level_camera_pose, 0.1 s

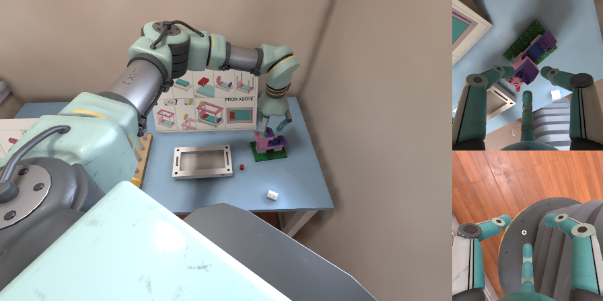R 131 1033 -304, -40 83 -38, -68 1 73, 60, tips 0 -38 147, 33 19 147, -33 19 147. L 147 541 490, 4 100 -1, 100 -5 -7, 47, tips 0 32 147, 27 -16 147, -27 -16 147. Base. Head 34 54. Camera 1459, 0 81 59, 100 0 0
R533758174460583462432501573060t500500500i500500500m500500500 L537635372504600499600495493047t500500500i500500500m500500500 B500500500 E500500

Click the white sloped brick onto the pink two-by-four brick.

R533758174460584462432501573060 L537626363504600500599497515048i501499500m499499500
